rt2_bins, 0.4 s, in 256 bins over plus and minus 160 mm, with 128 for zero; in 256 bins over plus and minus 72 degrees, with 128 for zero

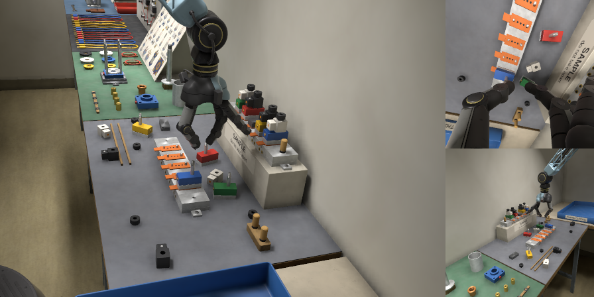R 606 -431 155, 4 -1 -100, 99 -11 4, 19, tips 0 -22 176, 30 125 157, 0 21 178, -30 118 163. Camera -73 -1199 681, 62 63 -47, 74 -66 9

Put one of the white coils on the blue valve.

0 145 130 120 128 127 204 222 128 128 128 128 128 128 128 128 128 128 127 129
